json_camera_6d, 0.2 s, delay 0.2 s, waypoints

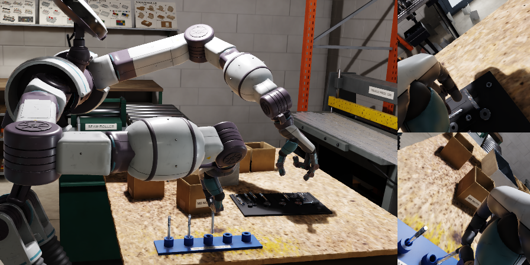R 43 207 1433, 11 94 32, -23 -28 93, 0, tips 24 46 132, 27 68 135, 9 55 79. L 322 142 1770, -22 97 14, -97 -19 -16, 41, tips 21 -16 147, 22 -100 148, 8 -54 93. Base. Camera 615, 4 -98 -21
{"right": {"position": [0.043, 0.207, 1.433], "rotation": [-0.965, 0.181, -0.189, -0.235, -0.284, 0.930], "gripper": 0.000, "thumb": [0.024, 0.046, 0.132], "index": [0.027, 0.068, 0.135], "middle": [0.009, 0.055, 0.079]}, "left": {"position": [0.322, 0.142, 1.770], "rotation": [0.132, 0.174, -0.976, -0.967, -0.192, -0.165], "gripper": 0.041, "thumb": [0.021, -0.016, 0.147], "index": [0.022, -0.100, 0.148], "middle": [0.008, -0.054, 0.093]}, "base": [0.000, 0.000, 0.000]}

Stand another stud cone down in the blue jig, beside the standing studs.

{"right": {"position": [0.044, 0.207, 1.434], "rotation": [-0.965, 0.181, -0.189, -0.235, -0.284, 0.930], "gripper": 0.000, "thumb": [0.025, 0.053, 0.129], "index": [0.028, 0.062, 0.132], "middle": [0.009, 0.054, 0.080]}, "left": {"position": [0.329, 0.187, 1.793], "rotation": [0.187, 0.214, -0.959, -0.959, -0.171, -0.225], "gripper": 0.041, "thumb": [0.021, -0.016, 0.147], "index": [0.022, -0.101, 0.148], "middle": [0.008, -0.054, 0.093]}, "base": [0.000, 0.000, 0.000]}
